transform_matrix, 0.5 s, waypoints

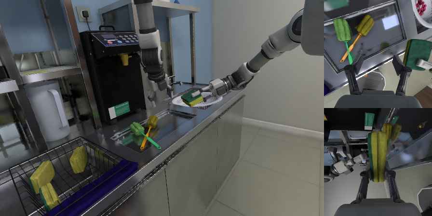R 644 157 359, 0 94 -33, 7 -33 -94, 26. L 609 318 378, 41 -12 -90, 32 -91 26, 77. Camera -106 347 610, 94 -3 -35, -7 -99 -9
right matrix: 0.997 0.071 0.001 0.644 0.023 -0.331 0.943 0.157 0.067 -0.941 -0.332 0.359; gripper: 0.026
left matrix: 0.853 0.319 0.413 0.609 0.397 -0.910 -0.116 0.318 0.339 0.263 -0.903 0.378; gripper: 0.077

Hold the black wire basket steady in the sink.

right matrix: 0.922 0.382 -0.063 0.666 0.319 -0.657 0.683 0.071 0.219 -0.650 -0.728 0.398; gripper: 0.024
left matrix: 0.799 0.567 0.200 0.531 0.579 -0.815 -0.004 0.505 0.161 0.119 -0.980 0.318
